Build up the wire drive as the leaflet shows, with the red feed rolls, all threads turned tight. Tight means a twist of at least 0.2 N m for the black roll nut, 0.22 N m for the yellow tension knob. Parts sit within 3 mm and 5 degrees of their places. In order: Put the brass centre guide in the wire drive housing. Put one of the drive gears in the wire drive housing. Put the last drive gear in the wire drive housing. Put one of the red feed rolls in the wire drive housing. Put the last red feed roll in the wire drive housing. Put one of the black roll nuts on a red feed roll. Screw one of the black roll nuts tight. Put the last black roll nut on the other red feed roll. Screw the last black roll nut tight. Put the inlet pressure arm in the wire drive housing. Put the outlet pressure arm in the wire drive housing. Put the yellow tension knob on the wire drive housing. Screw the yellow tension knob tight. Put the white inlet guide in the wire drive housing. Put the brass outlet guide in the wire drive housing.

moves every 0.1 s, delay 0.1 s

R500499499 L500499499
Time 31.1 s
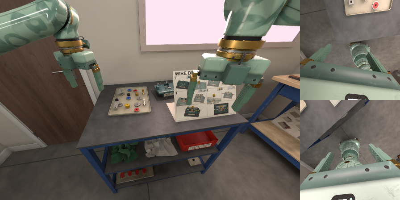C535 R544545307500600500597500477110e601502265 L439548338500600501598500478110e389518293 E513536

R500497499 L500497499
R500492498e499492497 L500492499e500488496
R499485498e497483495 L500484498e501478493
R499478498501500500500e496477493 L500477497501500500500e501472492
R500473498e495475493 L499473498e503470492
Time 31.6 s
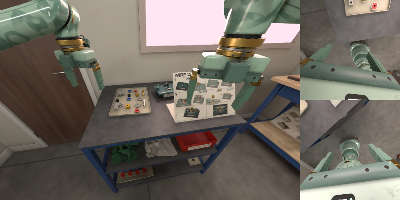C535 R544544308500600500597500477110e601502265 L439547340500600501597500478110e389517293 E513536

R500474499e495475493 L499474500e503471493
R500476500e495477494 L500476500e503473495
R500479500e496478495 L501480500e502476496
R500479499e496478495 L500479499e502476496
R500479499e496478495 L500478499e502476495
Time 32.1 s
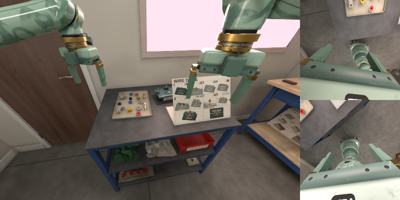C535 R545543313500600500597500477110e599501267 L440546344500600501597500478110e392514295 E513536

R500480500e497480496 L500480500e502477496
R500480500e497479496 L500480500e502477497
R500478500e496477496 L500478500e502475496
R500478500e496477496 L500478500e503475496
R500480500e496479497 L500480500e503477497
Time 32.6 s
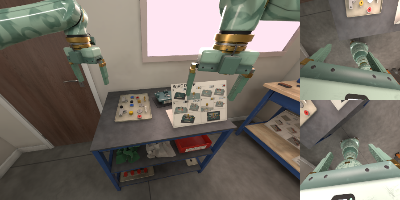C535 R546543317500600500597500477110e598501268 L441546348500600501597500478110e394512296 E513536

R500482501e497481497 L501482500e502479498
R500487501e499483499 L500487501e501482498
R501494500499500500500e500490500 Le500489499
hold
R500500500500500500500
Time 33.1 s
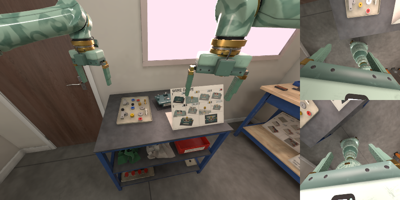C535 R547546320500600499597500477110e598501270 L442549351500600501597500478110e396511298 E513536

hold
hold
hold
B501499503
B502498509
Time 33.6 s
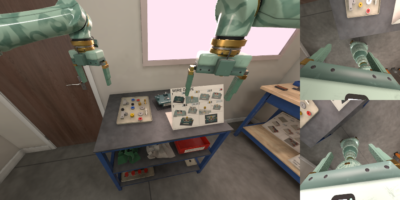C535 R547546320500600500597500477110e598501270 L441549351500600501597500478110e396511298 E513536

B503496516
B505493523
B507491531
B509489538
B510487545
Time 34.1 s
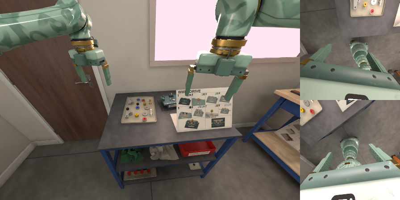C535 R547546320500600500597500477110e598501268 L441548351500600501597500478110e396511299 E513536

B512486551
B513485557
B515483563
B516481568
B517480573
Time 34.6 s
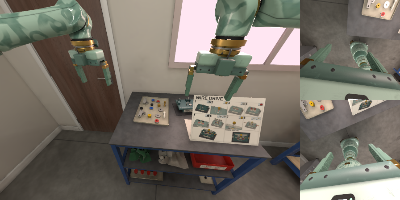C535 R547546320500600500597500477110e598501267 L441549351500600501597500478110e397511300 E513536

B518479576
B519478580
B520478583
B520477585
B521476586
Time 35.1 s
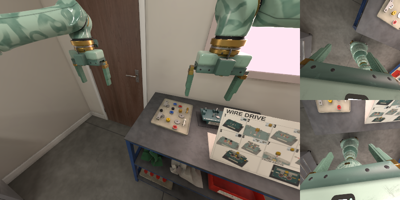C535 R547546320500600500597500477110e598501266 L441548351500600501597500478110e397511301 E513536

B521477586
B521477587
L500500500 B520477586
B520477585
B520477583
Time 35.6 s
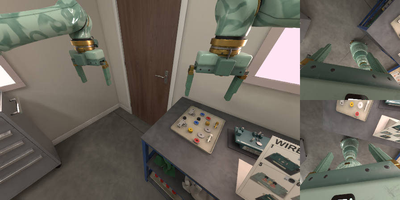C535 R547546320500600500597500477110e598501266 L442549351500600501597500478110e397511300 E513536

B519478580
B519479577
B518480573
B516481569
B515483564
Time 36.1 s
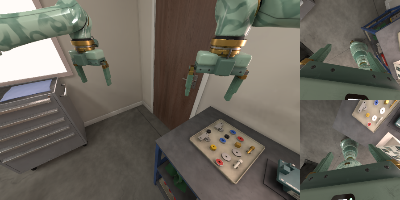C535 R547546320500600500597500477110e598501267 L442549351500600501597500478110e397511300 E513536

B514484558
B512485552
B510487547
B509489540
B508491533
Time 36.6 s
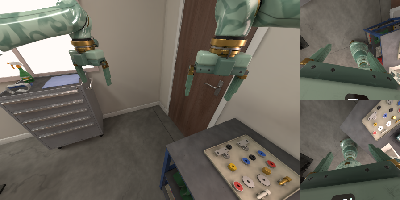C535 R547546320500600500597500477110e598501268 L442549351500600501597500478110e396511299 E513536

B506493525
B504495518
B502497510
hold
hold
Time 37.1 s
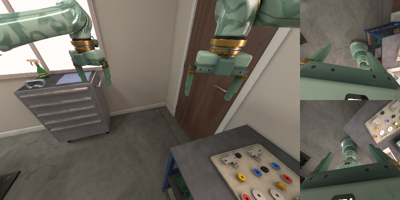C535 R547546320500600500597500477110e598501270 L442549351500600501597500478110e396511298 E513536

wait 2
E496500
E480502
E454504
E422506
E392508
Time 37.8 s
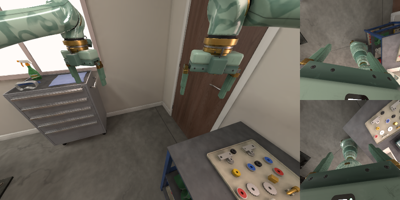C536 R540546323500600500599500484110e595501276 L433548347500600501599500484110e391511291 E509536

E367510
E349512
E338513
E338513
E347512
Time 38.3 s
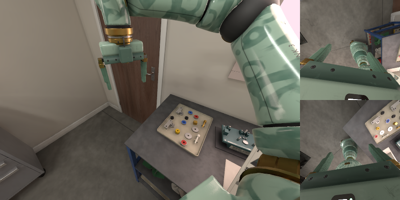C539 R473545327500600500587500550110e544499326 L374547278499600501586500550110e377510208 E470539

E364510
E389508
E420506
E453504
hold
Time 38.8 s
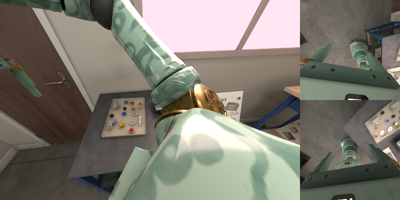C542 R417544287500600500535500594110e473498332 L373546187499600500534500594110e420509135 E430542

hold
hold
hold
hold
hold
R504506510500511500460
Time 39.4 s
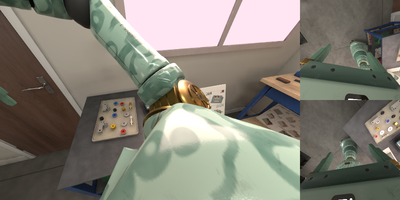C542 R413543281500600500527500596110e465498330 L376546177499600500527500596110e428509129 E426542

R508514521500523500460
R512521533500533500460
R514525539500539500465
R516528541500543500500
R516528541500544500500
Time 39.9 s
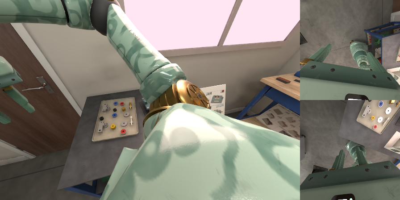C542 R418553295500600500572500570035e470504340 L376546177499600500527500596110e428509129 E426542

R515528542500545500500
R515527542500545500500
R515528542500545500500
R516528542500544500500
R516528541500544500500
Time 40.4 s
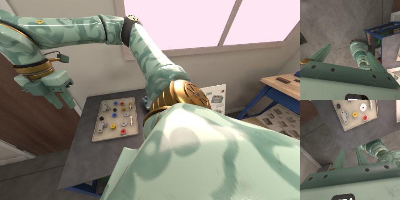C542 R426569317500600499600500495035e484516356 L376546177499600500527500596110e428509129 E426542

R515527541500544500500
R515527542500545500500
R515528542500545499500
R515528541501544499500
R515528542501544500500
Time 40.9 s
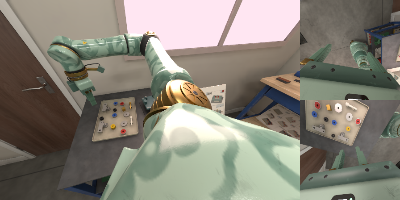C542 R434584339500600499565499424035e500528364 L376546177499600500527500596110e428509129 E426542

R515528542501544500500
R516527542500544500500
R515527541500544500500
R515528541501544500500
R515529542501544500500
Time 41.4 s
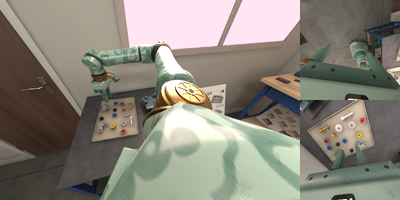C542 R442599362500600499489499401035e512537367 L376546177499600500527500596110e428509129 E426542

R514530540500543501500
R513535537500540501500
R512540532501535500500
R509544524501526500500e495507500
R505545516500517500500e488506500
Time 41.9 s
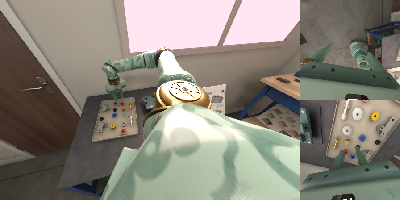C542 R449618381500600500426500433035e517543367 L376546177499600500527500596110e427509129 E426542

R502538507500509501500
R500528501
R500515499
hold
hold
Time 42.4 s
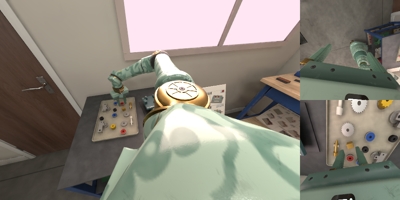C542 R450633384500600500419500442035e513546367 L376546177499600500527500596110e428509129 E426542

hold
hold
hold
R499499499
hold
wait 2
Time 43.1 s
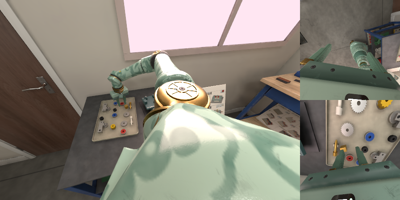C542 R450632384500600500419500441035e512546367 L376546177499600500527500596110e428509129 E426542

R501500501500508500496
R502500503500519500500
R504500505500530500500
R504501505500537499500
R505501506500541499500
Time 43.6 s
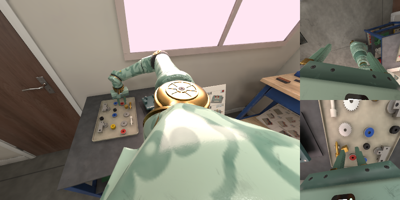C542 R450633385500600500407500463031e513546367 L376546177499600500527500596110e428509129 E426542

R504500506500542500500
R505500506499544500500
R505501506499544500500
R504501506500543500500
R504501505500540500500
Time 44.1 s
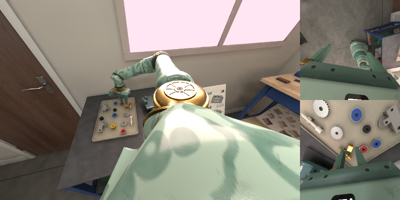C542 R453633388500600499408500539031e514547367 L376546177499600500527500596110e428509129 E426542

R503500504500533500500
R503500503500524500500e501498500
R502499502500513500500
hold
hold
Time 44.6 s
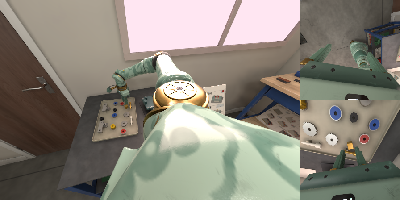C542 R454633390500600500440500580031e515547367 L376546177499600500527500596110e428509129 E426542

hold
R500508500
R499517500
R499522500
R499522499
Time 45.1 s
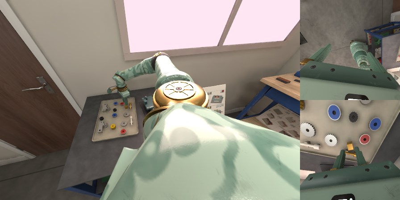C542 R454637391500600500440500580031e513548367 L376546177499600500527500596110e427509129 E426542

R500518499
R500513499
R501507500
hold
hold
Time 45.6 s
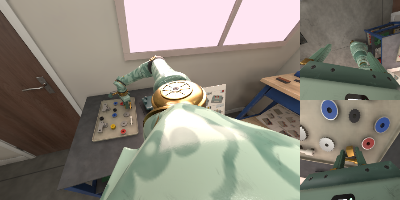C542 R454645390500600500440500580031e509551366 L376546177499600500527500596110e428509129 E426542

R500499500
R500499500500499500469
hold
hold
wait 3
R500488500
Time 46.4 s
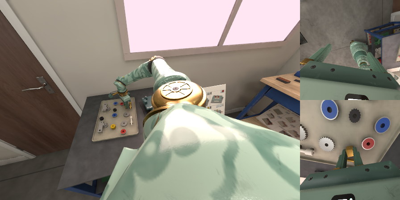C542 R454645390500600500439500579019e509551366 L376546177499600500527500596110e428509129 E426542

R501475500
R504461501500496500500
R509453501500489500500
R519456503500475500500
R529466504500462500500
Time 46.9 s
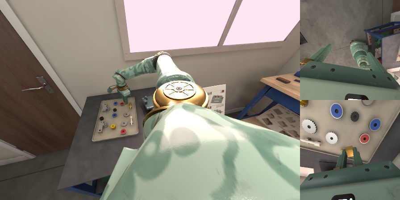C542 R455631391500600500434500575019e517546367 L376546177499600500527500596110e428509129 E426542

R534477505500455500500
R535484505501453500500
R535489505501454499500
R534491505500455499500
R534493505500454499500e528501491 Le500500500
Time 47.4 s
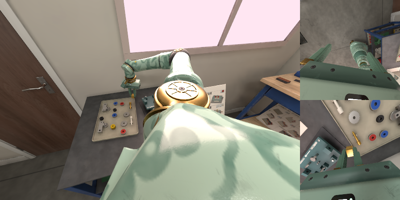C542 R472619393500600501400499507019e535543365 L376546177499600500527500596110e428509129 E426542

R534495505500454500500e528502490
R534496504500454500500e527501489
R534497505500454500500
R534497505500454499500
R534498505500454499500
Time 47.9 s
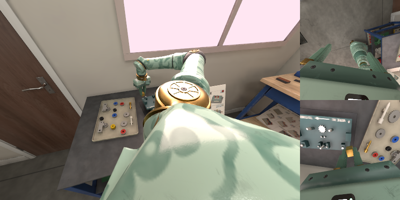C542 R489617395500600500428500431019e550543360 L376546177499600500527500596110e427509129 E426542

R534498504500454500500
R534499504500454500500e520495488
R534501504500455500500e517496489
R531504505500458500500e514494490
R524509504500468500500e508497494
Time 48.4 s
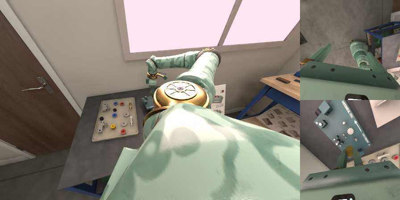C542 R507617398500600500503500400019e560539354 L376546177499600500527500596110e427509129 E426542

R515512502500480500500e503501498
R508509500500490499500
hold
hold
hold
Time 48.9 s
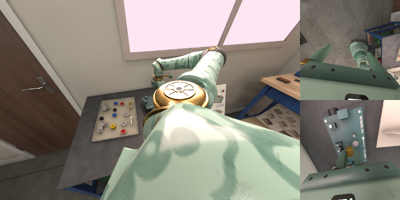C542 R515621399500600500536500407019e563538352 L376546177499600500527500596110e428509129 E426542

R500506501500500501500
R500513501
R500516502501499501500
R499516501
R500514500
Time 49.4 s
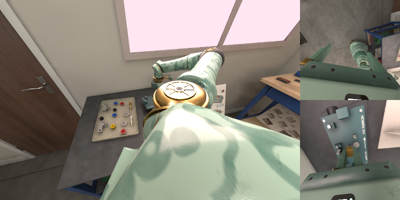C542 R515625399500600500537500407019e561540353 L377546177499600500527500596110e428509129 E426542

R500511500
R501509500
R500507500
R500504500
hold
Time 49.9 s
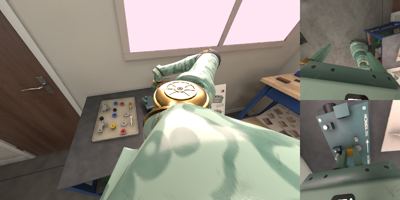C542 R515631399499600500537501407019e559541354 L376546177499600500527500596110e428509129 E426542

hold
hold
R500501500500500500510
R500501500500500500509
hold
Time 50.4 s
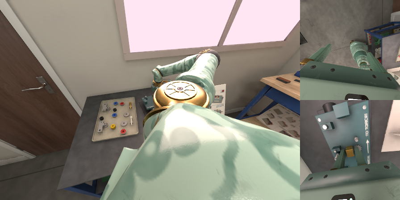C542 R515632400500600500537500407029e559541354 L376546177499600500527500596110e428509129 E426542

hold
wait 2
R500488500e506500496
R498476499
R487470493500501500500
R474471486500502500500
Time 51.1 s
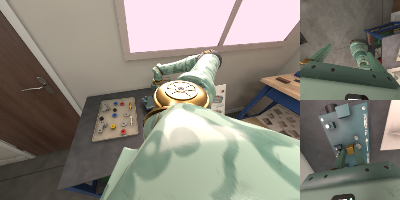C542 R514627400499600501537501407028e561541353 L376546177499600500527500596110e427509129 E426542

R461480481500502500500
R453492478499502500500
R450500477499503500500e474508516
R449504476500503500527
R449506477500503500500
